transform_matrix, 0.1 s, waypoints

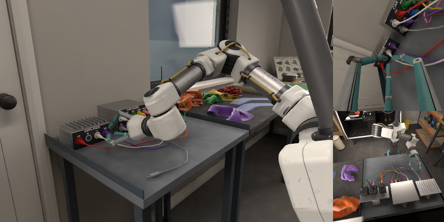R 749 73 69, 95 -1 -32, -32 0 -95, 22, tips 0 -18 200, 15 9 199, -15 9 200. Base. Camera 87 523 357, 64 -72 -26, -75 -66 0
matrix: -0.012 -0.321 0.947 0.749 -1.000 0.004 -0.012 0.073 0.000 -0.947 -0.321 0.069; gripper: 0.022; thumb: 0.000 -0.018 0.200; index: 0.015 0.009 0.199; middle: -0.015 0.009 0.200
base: 0.000 0.000 0.000

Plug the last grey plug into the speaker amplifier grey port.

matrix: 0.191 -0.406 0.894 0.703 -0.982 -0.084 0.171 0.065 0.006 -0.910 -0.414 0.082; thumb: 0.000 -0.017 0.199; index: 0.015 0.009 0.200; middle: -0.016 0.009 0.200
